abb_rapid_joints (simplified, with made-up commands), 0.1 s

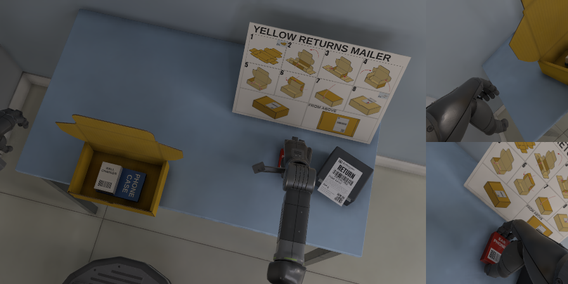R joints 55 51 -52 60 67 -48 0, 610 -453 795, 0 1 -100, 100 4 0, 68, tips 15 5 124, 21 88 125, 4 87 125, -13 87 122, -27 82 111. L joints 38 64 -37 121 47 -67 36, 469 283 897, 7 1 -100, -98 19 -7, 57, tips 15 -11 124, 21 -83 125, 4 -83 125, -12 -83 121, -27 -85 109. Torso joints 274. Base. Camera 189 -330 2082, 31 7 -95, 24 -97 1
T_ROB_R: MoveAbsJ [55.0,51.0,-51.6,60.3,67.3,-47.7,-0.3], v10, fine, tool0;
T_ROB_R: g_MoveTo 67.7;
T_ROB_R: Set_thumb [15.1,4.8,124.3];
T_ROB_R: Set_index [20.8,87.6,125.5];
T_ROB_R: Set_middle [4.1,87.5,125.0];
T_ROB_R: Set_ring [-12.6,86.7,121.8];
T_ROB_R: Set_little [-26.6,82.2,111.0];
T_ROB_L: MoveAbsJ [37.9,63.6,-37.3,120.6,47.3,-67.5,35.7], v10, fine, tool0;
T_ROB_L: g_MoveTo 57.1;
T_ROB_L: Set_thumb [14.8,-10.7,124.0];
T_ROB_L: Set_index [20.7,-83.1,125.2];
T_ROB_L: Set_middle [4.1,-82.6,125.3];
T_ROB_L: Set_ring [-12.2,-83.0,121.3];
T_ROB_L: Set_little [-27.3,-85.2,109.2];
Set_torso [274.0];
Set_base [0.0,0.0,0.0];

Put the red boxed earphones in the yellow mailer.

T_ROB_R: MoveAbsJ [55.0,51.0,-51.6,60.1,67.4,-47.8,-0.3], v10, fine, tool0;
T_ROB_R: g_MoveTo 50.6;
T_ROB_R: Set_thumb [15.1,21.5,123.9];
T_ROB_R: Set_index [20.8,82.5,125.5];
T_ROB_R: Set_middle [4.1,85.9,125.1];
T_ROB_R: Set_ring [-12.6,85.1,121.7];
T_ROB_R: Set_little [-27.5,86.1,109.2];
T_ROB_L: g_MoveTo 57.7;
T_ROB_L: Set_thumb [14.8,-11.3,124.1];
T_ROB_L: Set_index [21.4,-83.8,124.9];
T_ROB_L: Set_middle [4.2,-82.3,125.3];
T_ROB_L: Set_ring [-12.2,-83.1,121.3];
T_ROB_L: Set_little [-27.2,-84.4,109.2];
Set_base [-0.1,0.0,0.0];
